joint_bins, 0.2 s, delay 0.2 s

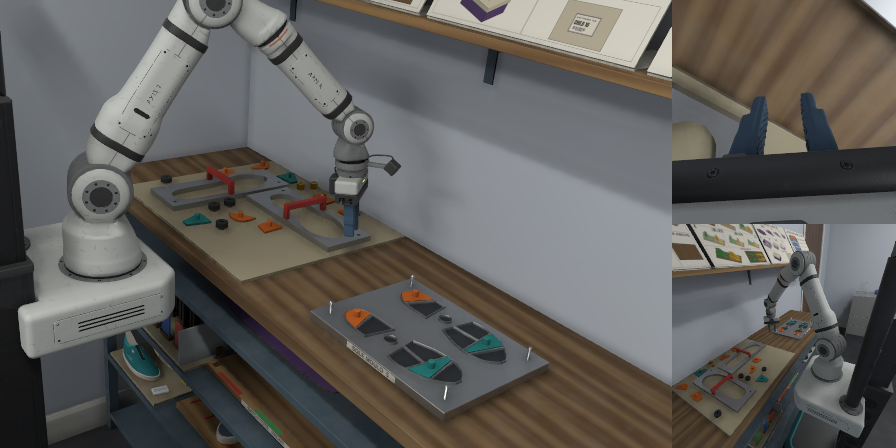R joints 20 24 111 -4 41 35, 528 -185 108, 5 -7 -100, -79 -61 0, 28. Torso joints 508. Base. Camera -442 -1271 763, 59 69 -41, 78 -62 9

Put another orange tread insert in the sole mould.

108 124 135 132 130 102 65 128 128 128 128
